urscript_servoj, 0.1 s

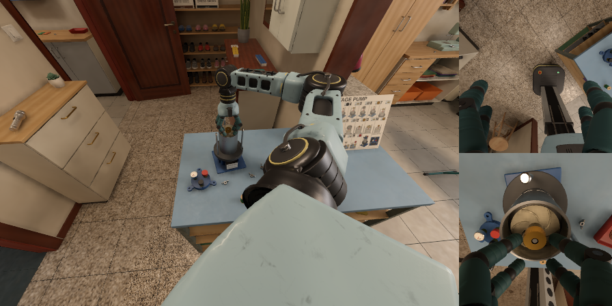R joints 46 89 -51 92 97 -91 139, 382 -498 234, -12 13 -98, -73 -68 0, 31, tips 19 -23 131, 19 24 131, -19 22 131, -19 -22 131. L joints 153 30 -127 82 -40 101 -51, 440 181 560, 0 0 -100, 0 -100 0, 112, tips 19 66 131, 19 -66 131, -19 -66 131, -19 66 131. Torso joints 801. Base. Head -57 50. Camera 95 -66 697, 35 -54 -77, -83 -55 0
servoj([0.7952, 1.5498, -0.8926, 1.5983, 1.6850, -1.5841, 2.4318]) # right
rq_move(185) # right
set_thumb([0.019, -0.023, 0.131]) # right
set_index([0.019, 0.024, 0.131]) # right
set_middle([-0.019, 0.022, 0.131]) # right
set_ring([-0.019, -0.022, 0.131]) # right
servoj([2.6778, 0.5230, -2.2244, 1.4372, -0.6919, 1.7564, -0.8944]) # left
rq_move(0) # left
set_thumb([0.019, 0.066, 0.131]) # left
set_index([0.019, -0.066, 0.131]) # left
set_middle([-0.019, -0.066, 0.131]) # left
set_ring([-0.019, 0.066, 0.131]) # left
set_torso([0.801])
set_base([0.000, 0.000, 0.0000])
set_head([-0.9881, 0.8697])

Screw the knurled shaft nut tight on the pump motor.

servoj([0.7986, 1.5190, -0.8779, 1.6081, 1.5783, -1.6596, 1.8379]) # right
rq_move(186) # right
set_index([0.019, 0.023, 0.131]) # right
set_base([0.000, 0.000, -0.0004])
